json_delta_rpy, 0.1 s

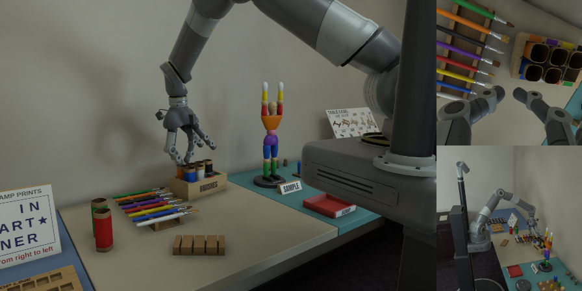R 627 236 158, 4 -8 -100, 42 -90 9, 12, tips 0 -19 176, 30 124 157, 0 16 178, -30 125 157. Base. Camera -312 593 403, 87 -45 -20, -46 -89 0

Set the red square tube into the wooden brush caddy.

{"arm": {"position": {"x": -15.4, "y": 24.1, "z": 1.1}, "rotation": {"roll": -0.1, "pitch": 0.1, "yaw": 2.7}}}
